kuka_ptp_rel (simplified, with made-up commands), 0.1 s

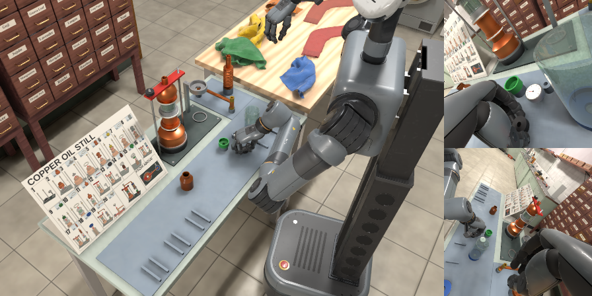R joints 51 145 -45 144 156 -42 -43, 365 -296 1119, 0 0 -100, 67 74 0, 9, tips 17 34 123, 25 60 124, 6 59 125, -13 40 67. L joints 32 25 -84 112 -1 -103 112, 392 -13 803, 0 1 -100, -92 -39 0, 20, tips 16 -27 123, 25 -65 126, 6 -63 125, -13 -40 61. Torso joints 686. Base. Camera 141 992 1956, 22 -63 -74, -95 -32 0

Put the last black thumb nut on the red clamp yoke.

R: GRIP(9.1)
L: PTP_REL {A1 0.01, A2 -0.01, A3 0.06, A4 0.11, A5 0.02, A6 -0.12, A7 -0.06}
L: GRIP(5.5)
